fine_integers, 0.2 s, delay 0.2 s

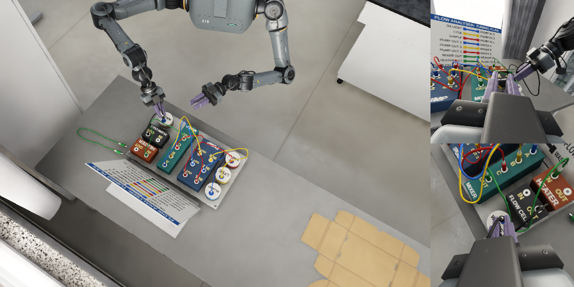R 584 -206 867, 41 40 -82, 69 -72 0, 11. L 545 -57 924, 69 -72 0, -72 -69 0, 20. Base. Camera 1344 82 2249, -42 -2 -91, -13 99 4
58428,-20593,86703,-25938,-10476,-8161,1119,54509,-5724,92405,17463,-7463,17496,1999,0,0,0

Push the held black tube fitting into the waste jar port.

58364,-20592,84729,-25944,-10469,-8183,10,54509,-5692,92425,17467,-7470,17509,1999,2,0,-2
